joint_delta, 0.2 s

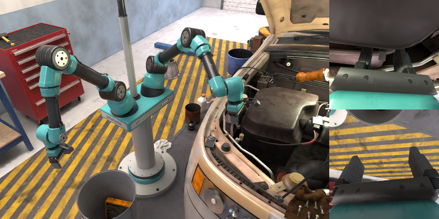R joints 75 17 127 0 19 -106, 73 -660 824, 7 6 -100, 51 -86 -1, 94. L joints -26 53 74 -30 55 48, 749 -13 1001, 21 2 -98, 11 -99 0, 44. Camera 1102 -977 1802, -53 60 -60, 78 63 -4

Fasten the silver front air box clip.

L500498501502501498500
